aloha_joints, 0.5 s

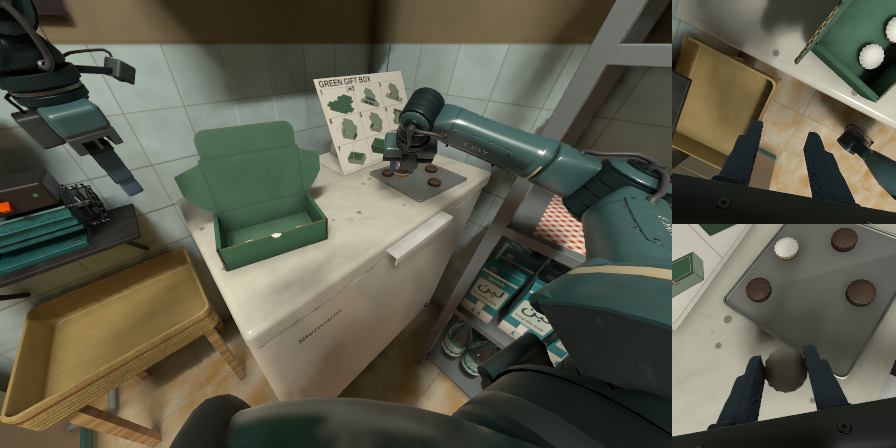R joints 86 68 -73 103 -124 90 65, 538 -435 90, 49 -36 -79, -58 -82 2, 37. L joints 121 26 -103 74 -67 91 -16, 542 131 180, 14 -5 -99, -88 -46 -10, 40. Torso joints 262. Base. Camera 107 -37 351, 70 -33 -63, -43 -90 0
[2.111, 0.447, -1.797, 1.289, -1.178, 1.596, -0.276, 0.36, 1.498, 1.184, -1.267, 1.791, -2.166, 1.563, 1.142, 0.34, 0.262, 0.000, 0.000, 0.000]

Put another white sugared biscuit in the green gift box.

[2.109, 0.449, -1.798, 1.294, -1.180, 1.591, -0.274, 0.36, 1.534, 1.065, -1.268, 1.954, -2.045, 1.542, 1.064, 0.32, 0.264, 0.000, 0.000, 0.000]
